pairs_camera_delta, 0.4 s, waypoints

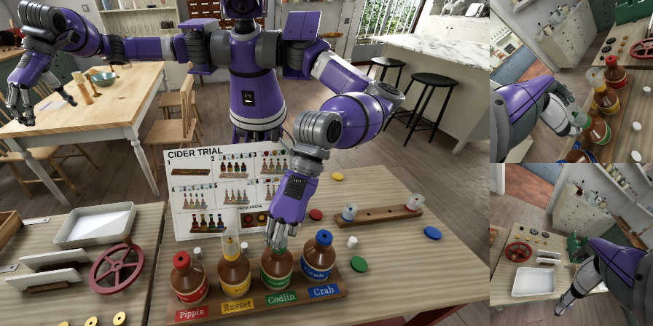R -510 -137 577, 3 78 62, -36 59 -72, 96, tips 15 -12 123, 21 106 124, 4 106 125, -13 107 122. L 76 141 468, 2 78 63, 48 -56 67, 50, tips 15 -15 124, 23 -80 125, 6 -79 125, -10 -42 59. Base. Camera 643, -4 -78 -62

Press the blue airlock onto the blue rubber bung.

R: position x=+0 y=+0 z=+0 thumb thumb_x=+0 thumb_y=+0 thumb_z=+0 | L: position x=+9 y=-26 z=-10 rotation rx=+0.0 ry=+0.1 rz=-0.2 grip=+1 thumb thumb_x=+0 thumb_y=+2 thumb_z=+0 index index_x=+1 index_y=+0 index_z=+0 middle middle_x=+1 middle_y=-1 middle_z=+0 ring ring_x=+0 ring_y=+2 ring_z=+7 | base forward=+0 left=+0 turn_left=+0.0
